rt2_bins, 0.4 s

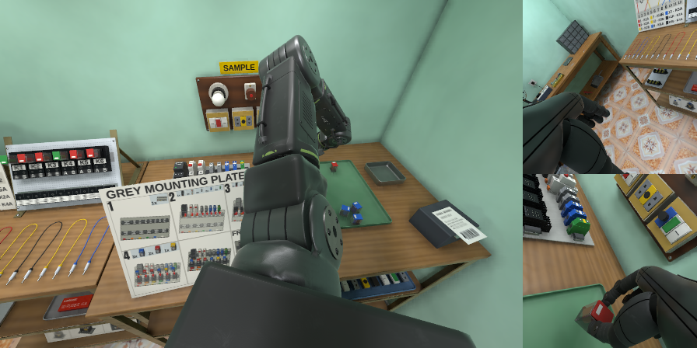R 74 -700 907, 0 -1 -100, 85 -52 0, 8, tips 20 24 104, 20 52 105, 6 38 52, -9 36 47, -18 35 43. L 507 257 1161, 0 0 -100, -100 0 0, 81, tips 13 10 103, 18 -89 104, 3 -90 105, -11 -90 102, -24 -88 86. Base. Head -75 43. Camera 73 -81 1405, 19 -71 -68, -97 -26 0

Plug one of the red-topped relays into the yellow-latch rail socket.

0 200 152 127 127 127 177 255 127 128 128 129 127 128 128 128 128 128 128 128 128 128 128 128 128 128 128 128 128 0 128 128 128 128 128 128 128 128 128 128 128 128 128 128 128 128 128 128 128 128
